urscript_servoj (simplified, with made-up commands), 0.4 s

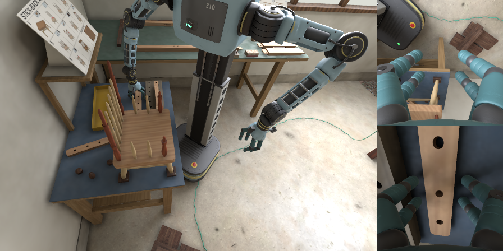R joints -9 54 -59 61 -101 23 -139, 122 -434 639, -8 9 -99, 68 -72 -12, 59, tips 19 -38 131, 19 38 131, -19 38 131, -19 -38 131. L joints 86 110 -146 124 -127 32 73, 197 380 864, 15 -15 -98, 71 71 0, 50, tips 19 33 131, 19 -33 131, -19 -33 131, -19 33 131. Torso joints 845. Base. Camera 807 381 1595, -56 -30 -77, -56 82 9
right: servoj([-0.1533, 0.9381, -1.0379, 1.0605, -1.7615, 0.3928, -2.4213])
right: rq_move(119)
right: set_thumb([0.019, -0.038, 0.131])
right: set_index([0.019, 0.038, 0.131])
right: set_middle([-0.019, 0.038, 0.131])
right: set_ring([-0.019, -0.038, 0.131])
left: servoj([1.5055, 1.9239, -2.5511, 2.1647, -2.2250, 0.5534, 1.2762])
left: rq_move(142)
left: set_thumb([0.019, 0.033, 0.131])
left: set_index([0.019, -0.033, 0.131])
left: set_middle([-0.019, -0.033, 0.131])
left: set_ring([-0.019, 0.033, 0.131])
set_torso([0.845])
set_base([0.000, 0.000, 0.0000])

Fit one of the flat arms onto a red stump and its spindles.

right: servoj([-0.1529, 0.9372, -1.0393, 1.0597, -1.7665, 0.3918, -2.4160])
right: rq_move(152)
right: set_thumb([0.019, -0.029, 0.131])
right: set_index([0.019, 0.030, 0.131])
right: set_middle([-0.019, 0.030, 0.131])
right: set_ring([-0.019, -0.030, 0.131])
set_base([0.000, 0.000, 0.0002])
